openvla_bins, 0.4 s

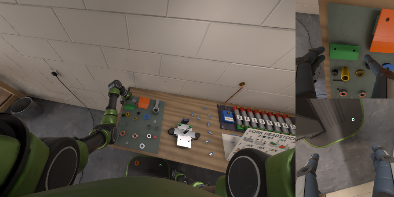R 205 710 957, 3 46 88, 37 -83 42, 126, tips 0 -75 146, 12 74 147, -12 74 147. L -161 46 971, 0 54 84, 98 17 -11, 98, tips 0 58 145, 12 -57 147, -12 -57 147. Base. Camera 1726, 0 -54 -84

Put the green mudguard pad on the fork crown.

128 128 128 128 128 128 255 128 128 128 128 128 128 128 128 128 129 129 130 128 128 128 199 128 128 128 128 128 128 128 128 128 128 128 128
